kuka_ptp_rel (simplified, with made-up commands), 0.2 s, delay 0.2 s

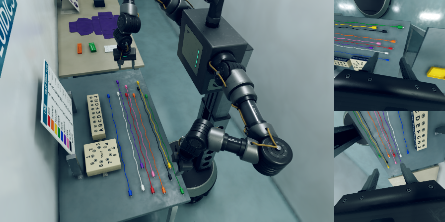R joints 129 4 -128 116 -56 29 -70, 434 -141 371, -8 -23 -97, 99 -16 -5, 60. L joints 17 85 -19 132 -79 -4 125, 334 447 257, 13 -16 -98, 16 98 -14, 59. Torso joints 921. Base. Camera 596 910 1155, -26 -63 -73, -95 30 8

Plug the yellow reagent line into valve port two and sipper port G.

R: PTP_REL {A1 -3.75, A2 1.42, A3 -0.83, A4 1.66, A5 -2.36, A6 -4.15, A7 15.14}
R: GRIP(52.0)
L: PTP_REL {A1 12.44, A2 -3.55, A3 -17.91, A4 -1.17, A5 0.60, A6 -3.88, A7 -1.09}
L: GRIP(50.9)
